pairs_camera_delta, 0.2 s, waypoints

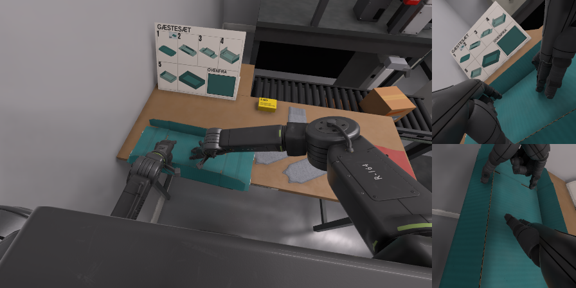R -35 80 718, 22 68 70, -66 -43 62, 29, tips 48 87 63, 17 125 76, 6 131 83, -25 110 74, -33 102 73. L -171 37 709, 2 30 95, -11 95 -30, 61, tips 13 10 103, 13 -89 104, 5 -37 62, -8 -33 55, -18 -33 50. Base. Head 8 59. Camera 1474, 0 -52 -86

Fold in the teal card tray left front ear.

R: position x=+2 y=+4 z=+3 rotation rx=-1.9 ry=+1.4 rz=-0.9 grip=-3 thumb thumb_x=+0 thumb_y=+0 thumb_z=+0 index index_x=-1 index_y=+0 index_z=+1 middle middle_x=+2 middle_y=-7 middle_z=+7 ring ring_x=+0 ring_y=+0 ring_z=+0 little little_x=+0 little_y=+1 little_z=-1 | L: position x=+1 y=+0 z=+9 rotation rx=+0.2 ry=+0.0 rz=-0.3 grip=-4 thumb thumb_x=+5 thumb_y=-4 thumb_z=+1 index index_x=+0 index_y=+0 index_z=+0 middle middle_x=+0 middle_y=+0 middle_z=+0 ring ring_x=+0 ring_y=+0 ring_z=+0 little little_x=+1 little_y=+0 little_z=-1 | base forward=+0 left=+0 turn_left=+0.0
